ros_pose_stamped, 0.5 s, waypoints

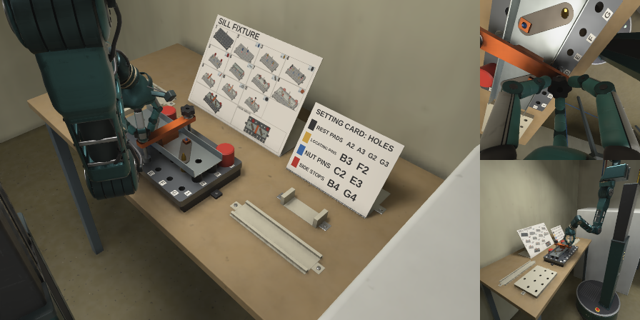R 245 306 145, 1 0 -100, -98 -22 -1, 33, tips 0 -25 152, 21 12 152, -22 13 152. Base. Camera -11 -527 776, 42 63 -66, 84 -55 1
pose: {position: {x: 0.2452, y: 0.3062, z: 0.1449}, orientation: {x: -0.780, y: 0.626, z: -0.003, w: 0.001}}
gripper: {position: 0.0334}
thumb: {thumb_x: 0.0000, thumb_y: -0.0254, thumb_z: 0.1521}
index: {index_x: 0.0209, index_y: 0.0121, index_z: 0.1520}
middle: {middle_x: -0.0220, middle_y: 0.0127, middle_z: 0.1518}
base: {forward: 0.0000, left: 0.0000, turn_left: 0.000}

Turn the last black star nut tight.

pose: {position: {x: 0.2449, y: 0.3062, z: 0.1445}, orientation: {x: -0.664, y: 0.747, z: -0.002, w: 0.002}}
gripper: {position: 0.0126}
thumb: {thumb_x: 0.0000, thumb_y: -0.0155, thumb_z: 0.1485}
index: {index_x: 0.0088, index_y: 0.0051, index_z: 0.1467}
middle: {middle_x: -0.0102, middle_y: 0.0059, middle_z: 0.1467}
base: {forward: -0.0002, left: 0.0000, turn_left: 0.001}
